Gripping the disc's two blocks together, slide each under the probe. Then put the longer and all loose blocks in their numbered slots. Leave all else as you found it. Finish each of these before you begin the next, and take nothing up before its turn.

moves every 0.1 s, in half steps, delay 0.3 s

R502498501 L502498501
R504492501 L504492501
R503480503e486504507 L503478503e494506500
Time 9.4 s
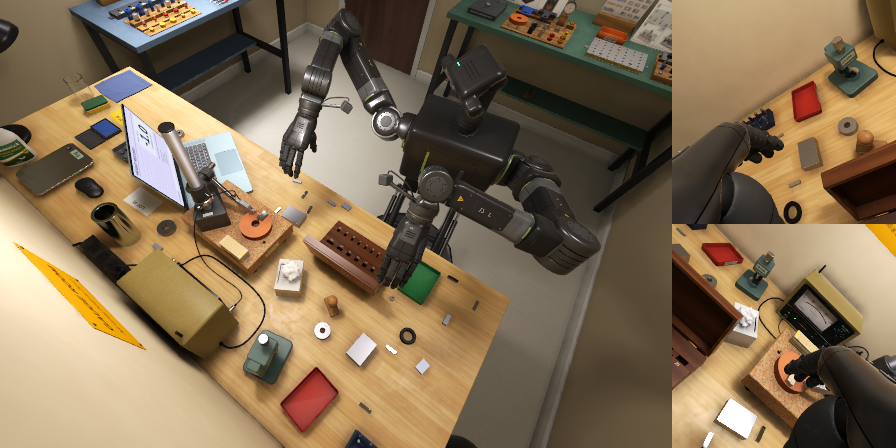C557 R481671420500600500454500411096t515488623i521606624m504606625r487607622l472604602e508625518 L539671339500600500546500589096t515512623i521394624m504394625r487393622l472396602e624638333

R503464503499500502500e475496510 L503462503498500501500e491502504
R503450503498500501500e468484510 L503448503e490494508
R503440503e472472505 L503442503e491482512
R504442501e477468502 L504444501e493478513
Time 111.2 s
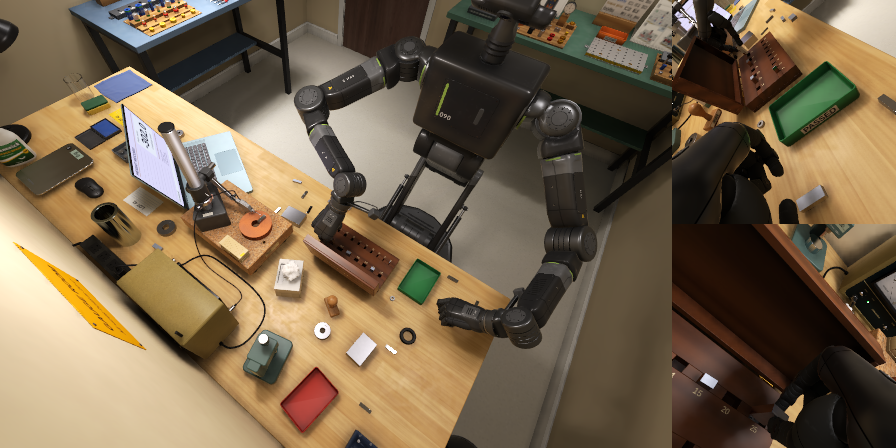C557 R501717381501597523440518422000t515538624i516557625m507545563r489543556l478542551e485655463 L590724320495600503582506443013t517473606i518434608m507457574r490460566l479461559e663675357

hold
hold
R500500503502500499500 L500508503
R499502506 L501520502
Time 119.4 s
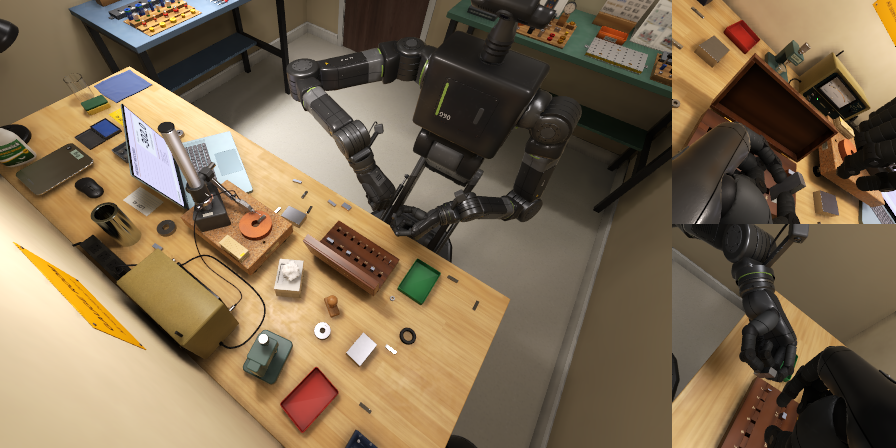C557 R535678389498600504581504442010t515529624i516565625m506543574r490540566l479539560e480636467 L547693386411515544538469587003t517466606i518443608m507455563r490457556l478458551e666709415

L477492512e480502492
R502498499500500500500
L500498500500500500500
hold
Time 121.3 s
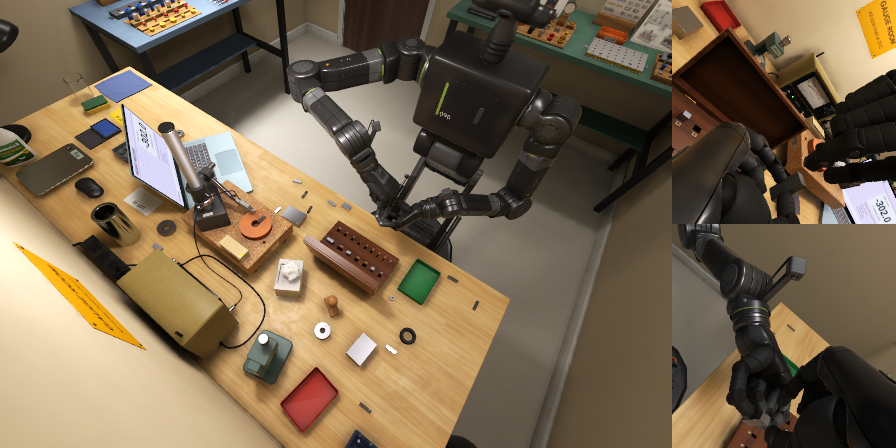C557 R537678390500600503586501450010t515529624i516565625m506543574r490540566l479539560e480636466 L536690392410500544542469585003t517466606i518443608m507455563r490457556l478458551e659710417

R501512502t500504500i500495500
R501506502i500495500
Rt500504500i500495500
R502500499t500503500i500495500
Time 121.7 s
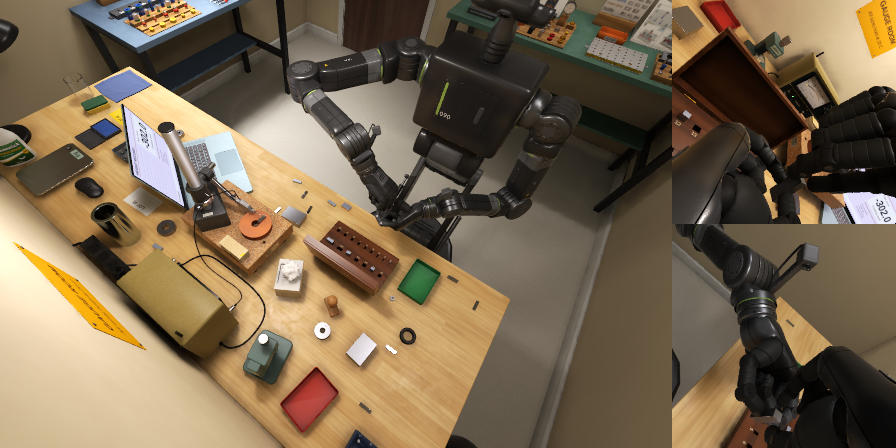C557 R537682391499600499585501448009t515529624i516564625m506543574r490540566l479539560e480639469 L536690393410500544542469585003t518466607i518443608m507455563r490457556l478458551e659710417

R502502499t500503500
Rt500504500i500500499
Rt500504500
Rt500502500i501495499
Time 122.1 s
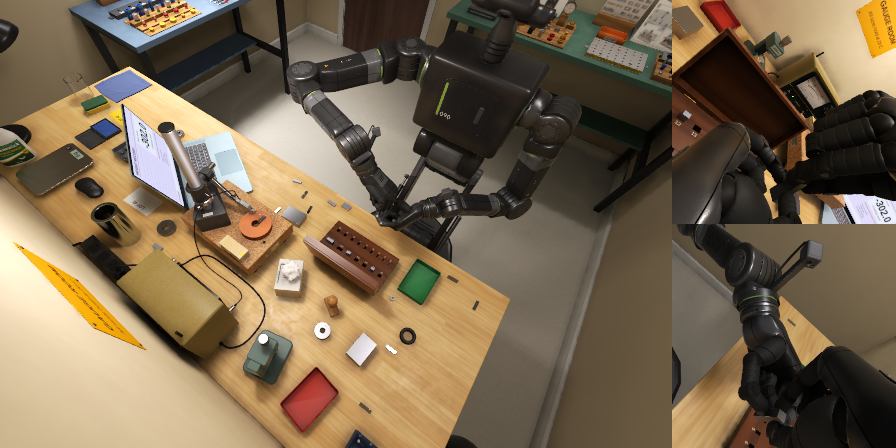C557 R537683391499600499585501448001t515534624i516558626m506543574r490540566l479539560e480639469 L536690393410500544542469585003t518467607i518443608m507455563r490457556l478458551e659710417

Rt501505498i502490498m500500498r500500498l500500498
Rt501509497i502486496m501500497r500500497l501500497
Rt501510496m501500497r500500497
Rt501511496i502488496m500500497r500500497l501501497
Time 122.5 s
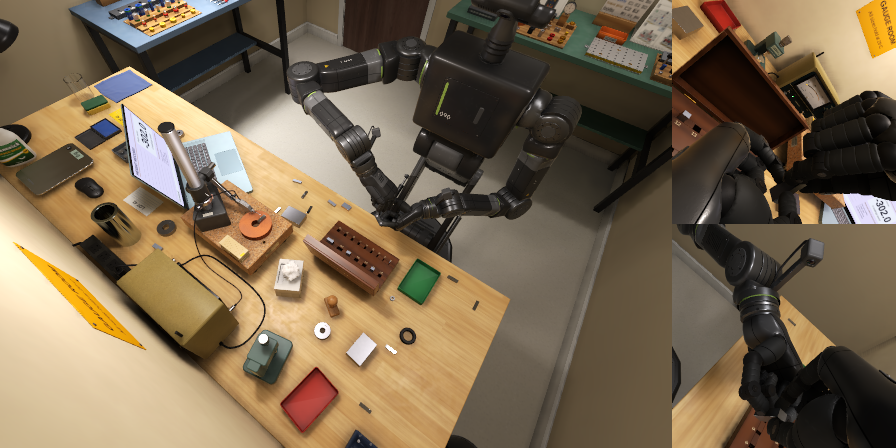C557 R537684391499600499585501448000t515536625i516558625m506543574r490540566l479539560e480639469 L536690392410500544542469585003t518467607i518443608m507455563r490457556l478458551e659710417

Rm500500497r500500497 Lt500496498i501505497
Rm500500497r500500497l500500498 Lt500499499i500502499
Rm500500497r500501497l500500498 Lt500501500i500499500e505498486
L502498499499500498500t500502500
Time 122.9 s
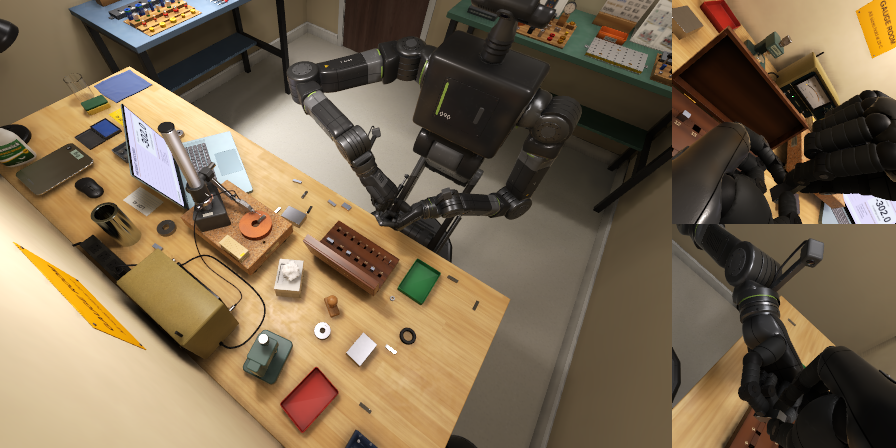C557 R537684391499600499585501448000t515536624i516555626m507543571r490540563l479539557e480639469 L536690393410500544542469585003t518467607i518443608m507455563r490457556l478458551e659710417

Rm500500497r500501497l500501498 L502498499498502497500t500502500i500498500
Lt500503500i500497500
L503498500499502496500t500505500i499493500m500501502r500501501l500501501
Rm500501498r500501499l500501499 Lt499505500i499492499m500501505r500501502l500500503
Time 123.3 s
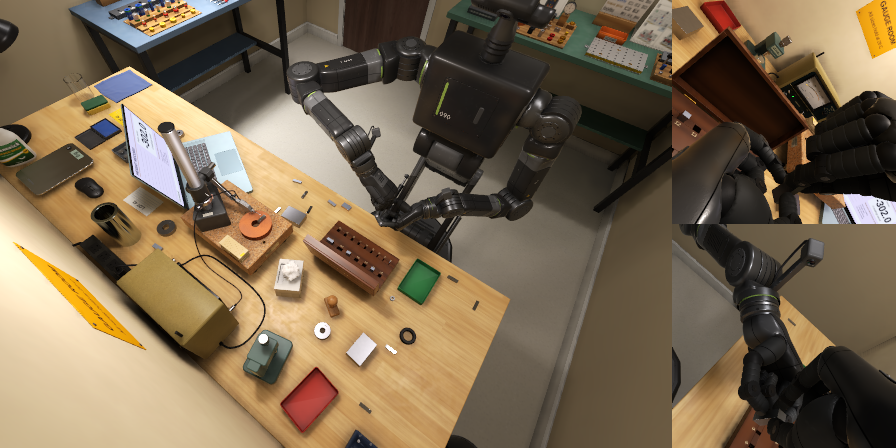C557 R537684391499600499585501448000t515536624i517555626m506544567r490541559l479540553e480639469 L536690392410500544542469585005t518468607i518442608m507455563r490457556l478458551e660710415

L502498499498502497500t499502500m500500506r500502506l500501504
Lm499500506r500501504l501503504
Rr499501499 L503498498m499500505r500503504l501502504
R499502496500506500500 L515498494m500501505r500502503l501501504
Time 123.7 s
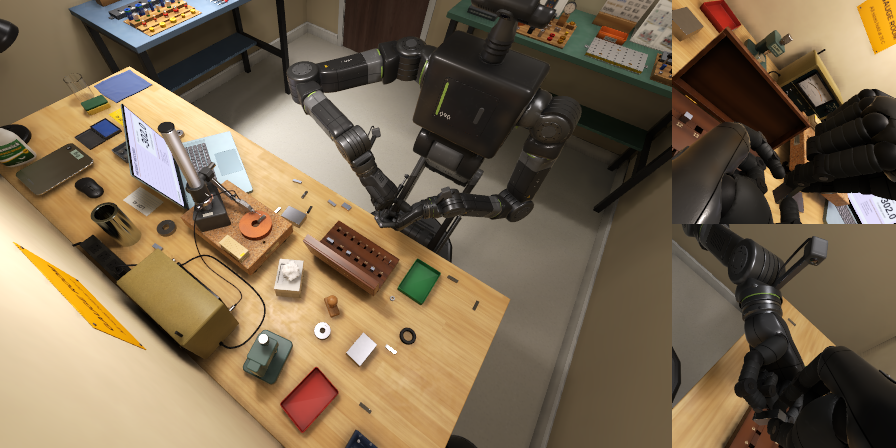C557 R537684391499600499585501448000t515536624i517555626m507544565r490541557l478541552e480639469 L536690393411503545542469585011t518472607i518437608m507455564r490458556l478459552e660710414

R499506491501512502500 L531498485499500498500t500497499i500503500r500500505
R497514482502524503500 L550500476494502492500t500498499i500502500r500499503
R498518474502534503500 L561502468487504485500t500496499i500504499m500500498r500499500l500499499
R495522469504540505500 L566506465481506477500t500501500i500501500m499500500r500500501l500500501
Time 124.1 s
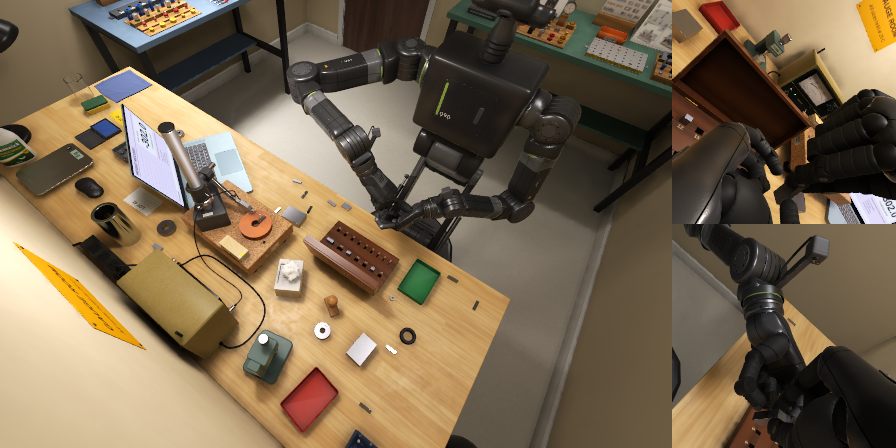C557 R537684391499600499585501447000t515536624i517555626m507545563r490542556l478541551e480639469 L537690392411504546542469585014t517473607i517432608m506456573r490461563l478461558e660710413

R494522467504542505500 L563512464477506472500t500499499i500502499m499500500r500499500l501500500
R492522469504542505500e506492478 L560514464473508470500t500500501i500500501m500500502r500500501l501500501
R492524469505542504500 L559518465472508468500t500499500i500502500m500500501
R492524469504542505500t502510497r500501500 L560518464472508468500t500500501i500500501
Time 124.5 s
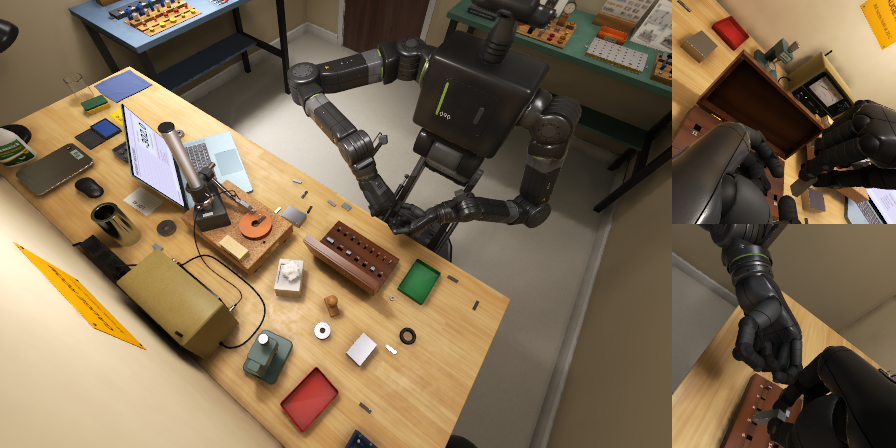C557 R536688386497600502572504431000t515536624i517555626m507545563r489542556l478541551e480640467 L548691387413516547542472586009t517470606i518436607m506457573r490460565l478461559e671706405

R493526470504542505500 L558520468472508468500
R494526472504542505500 L558522468472508468500i500499500
R493526470504542505500 L555522467472508468500e541448451
R492526471502542503500 L555522467474508467500e539448455
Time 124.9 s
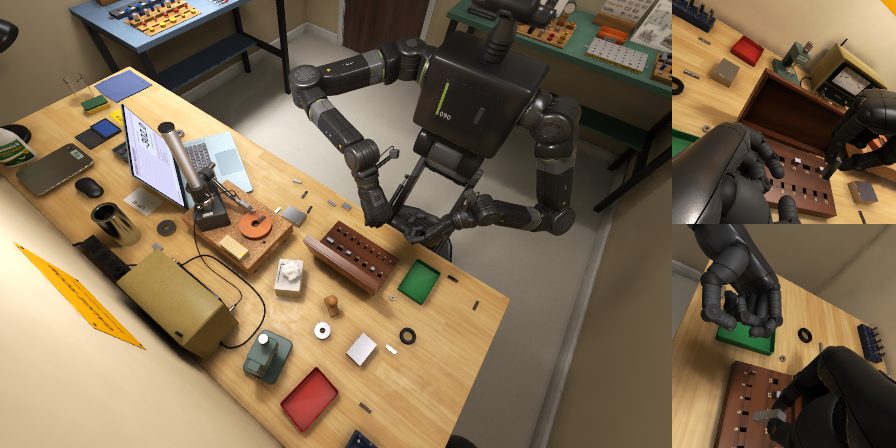C557 R534692380495600507550508414000t515536624i517555626m507545563r490543556l478541551e482639463 L560695379421541546541479589009t517470606i518436608m506457574r490460566l479461560e681698393

R492526471502542503500 L555524467474508467500
R493526473505542504500 L555526470474508467500
R493526473505542504500 L553528471472508468500
R493528473504542505500 L552528470472510468500
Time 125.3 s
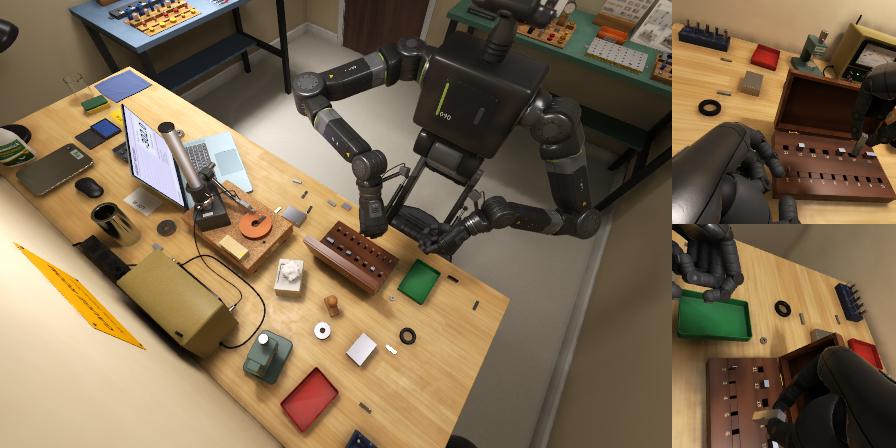C557 R533698374495599511524512404000t515536624i517555626m507545563r490543556l478541551e484641457 L571701372435565539542488590009t517470607i518435608m506457574r490460566l479461560e689688384

R491528474504542505500t503511497 L552528470472508468500
R492528476504542505500e526510461 L552530470474508467500
R491530477504542505500 L552532472472508468500
R493532480504542505500 L550532471472508468500
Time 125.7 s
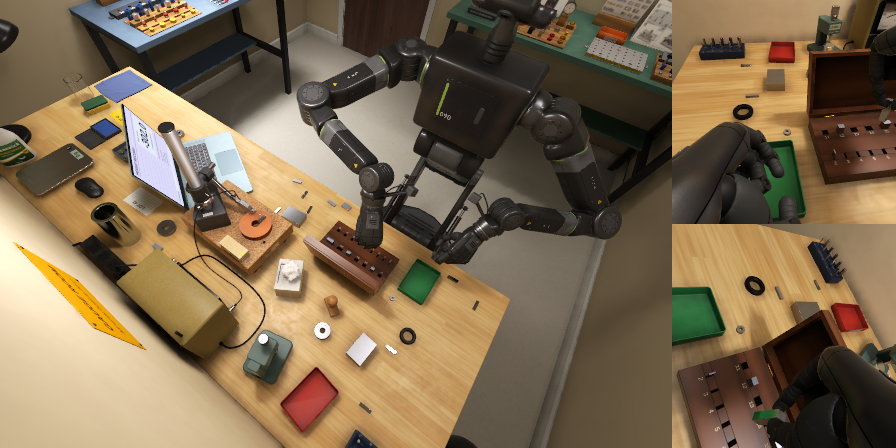C557 R531704369497599515495515401000t515536624i517555626m507545563r490543556l478541551e488645450 L583707365453584528545495589009t517470607i518435608m506457574r490460566l479461560e695680379

R494532482505542504500 L548536475472508468500
R495532484504542505500 L544540476472508468500
R495532486504538505500 L540542481475508469500
R497526492502530503500 L529534486480506475500
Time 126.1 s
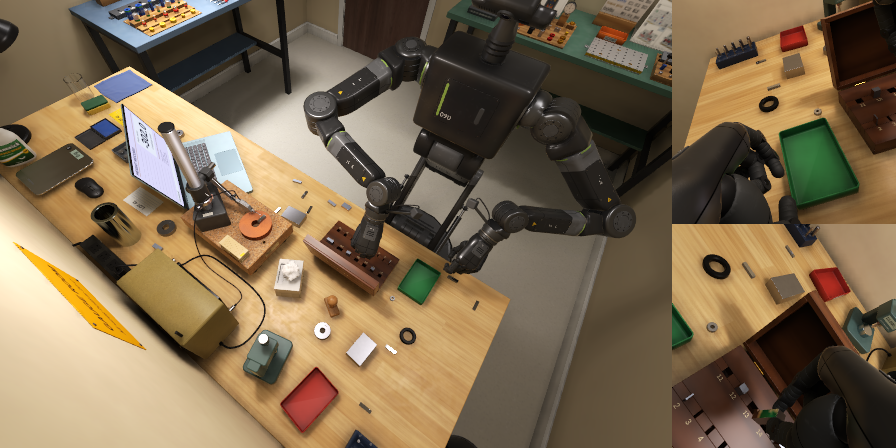C557 R530710364499598519467517407000t516536624i517555626m507545563r490543556l478541551e493647443 L594714359473595514549501587009t517470607i518435608m506457574r490460566l479461560e698675377

R498516497501520502500 L519524492485504483500
R497506500501510502500 L508510497491502491500
R498502501 L503502500
hold
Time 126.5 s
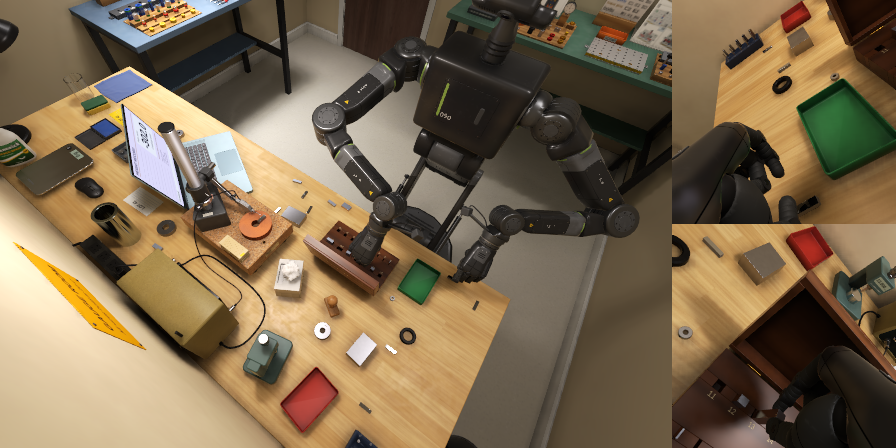C557 R529716361501598522444519419000t516536624i517555626m507545563r490543556l478541551e499651437 L602722353493600498555505584009t517470607i518435608m506457574r490460566l479461560e699674377

hold
hold
hold
L497498502
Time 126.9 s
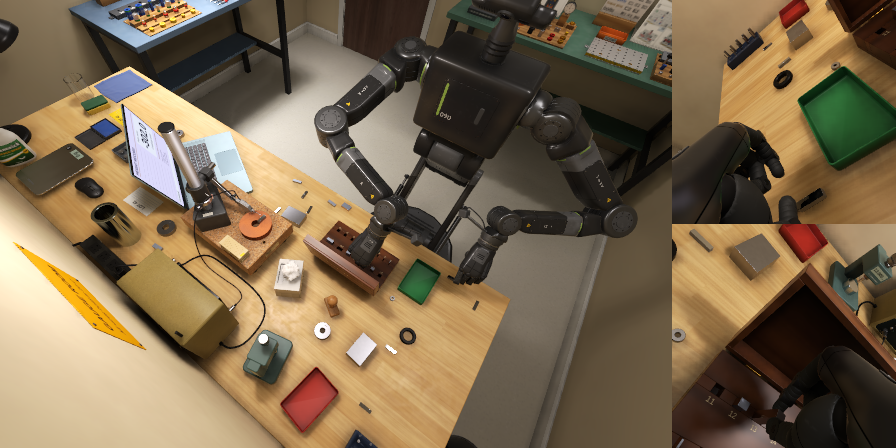C557 R529717361502597522440519422000t516536624i517555626m507545563r490543556l478541551e501652436 L604724353496600495556507583009t517470607i518435608m506457574r490460566l479461560e699675378

hold
L498498504
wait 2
R498500504498500501500 L500508503
R496502505496500501500 L502522503
R496504505496500501500 L504538505
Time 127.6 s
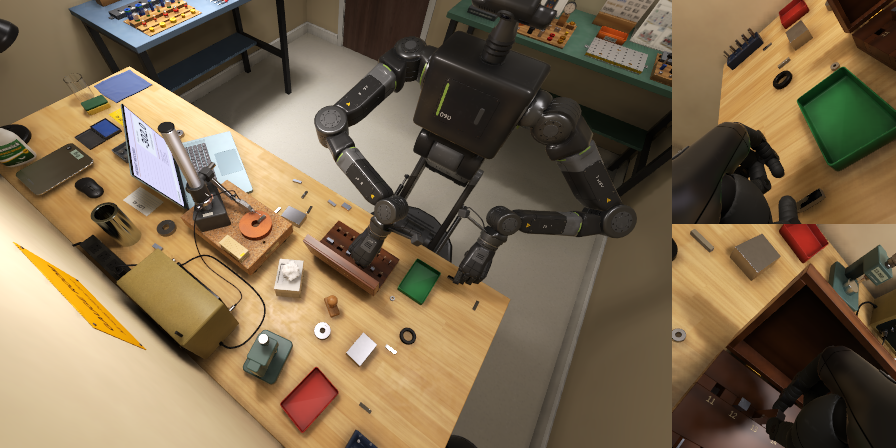C557 R529717361502597522441519422000t516536624i517555626m507545563r490543556l478541551e501652436 L604724353496600495556507583009t517470607i518435608m506457574r490460566l479461560e699675378

R496502505 L504544505
R498500504498498501500 L502542503502500499500e499508508
L501532502e496506505
R497500502 L500520500e497506502
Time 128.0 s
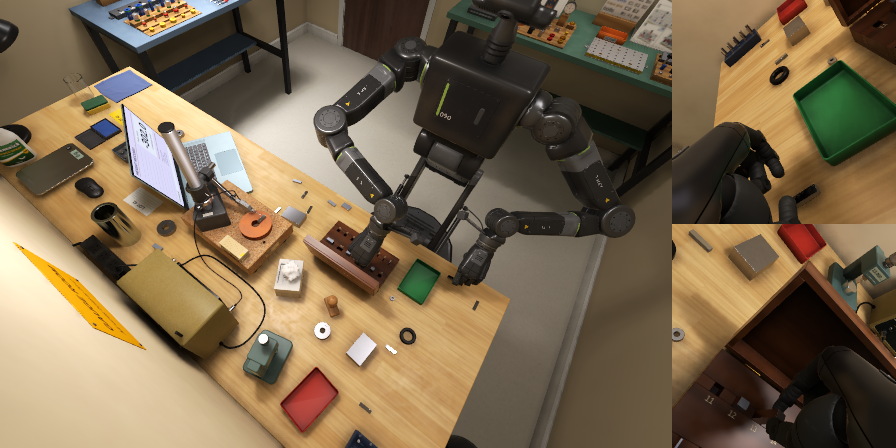C557 R529718361501598520440517422000t516536624i517555626m507545563r490543556l478541551e500653437 L604728353496600495555507583009t517470607i518435608m506457574r490460566l479461560e699676379

R494502502 L498514501e498506504
R493502500 L498506501e500504503
R493502500 Lt500497500i500503500e500500503
R494504502 Lt500495500i500505500
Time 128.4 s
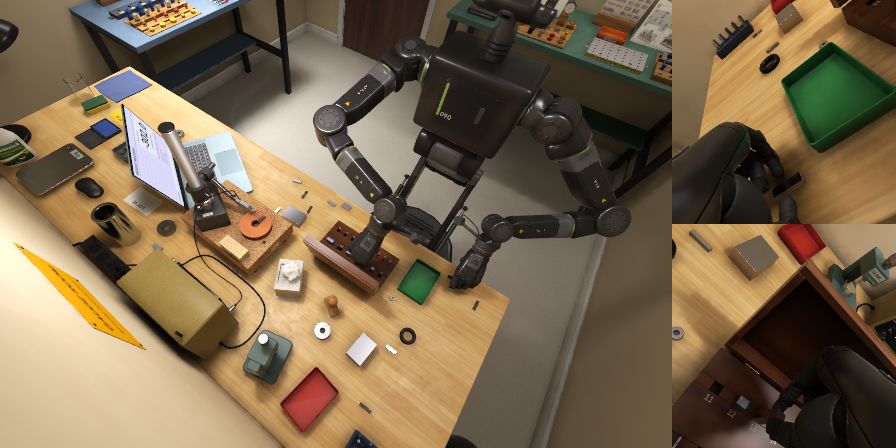C557 R528718362500598520441516421000t516536624i517555626m507545563r490543556l478541551e500653438 L604735353497600496556505583009t517470607i518435608m506457574r490460566l479461560e698678381

R494502502500500503500
R498500501503500510500 Li501505500
R504500499506498518500 Li501505500
R509498499506496525500 Li501505500
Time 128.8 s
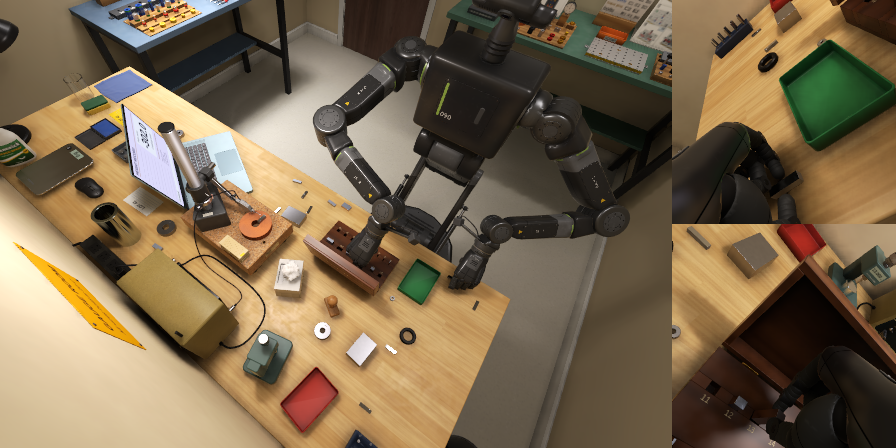C557 R527719362500598520441516421000t516536624i517555626m507545563r490543556l478541551e499653438 L604736353497600495556506583006t517468606i518437608m506457574r490460566l479461560e698678381

R512500499505496531500e531490465 Lt500498500i500505500
R513502501502496530500e533492467 Lt501501500i500501499
R511504502501498529500e530496471 Lt500499498i500502498m500500499r500500499l500500499
R508504504499498526500 Lt501496497i501504497m500500497r500500497l500500497
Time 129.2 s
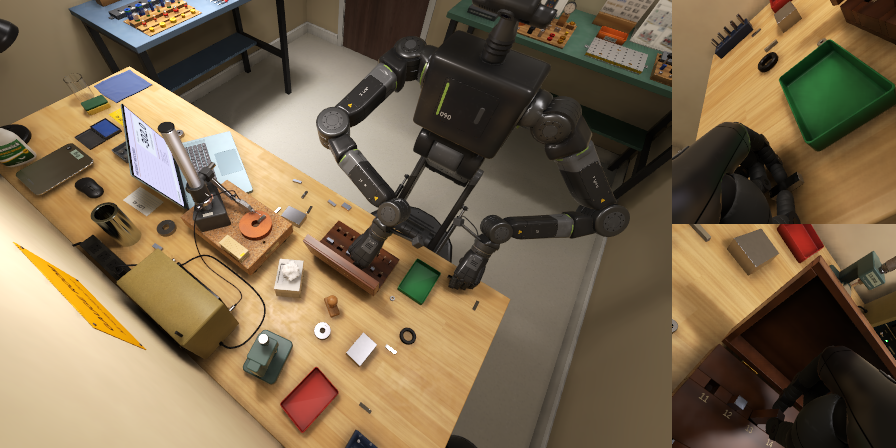C557 R527720361490597523441513421000t517536624i517555626m507545563r490543556l478541551e502653435 L604736353497600495556506583000t517465606i519443608m506457574r490460566l479461560e698678381

R508504504498500521500t500511496
L498492501t501495499i501506498m500500497r500500497l501500497
R501500502501500504500 L498488501m500500497r500500497
L498482501t501494498m500500497r500500497l501499498
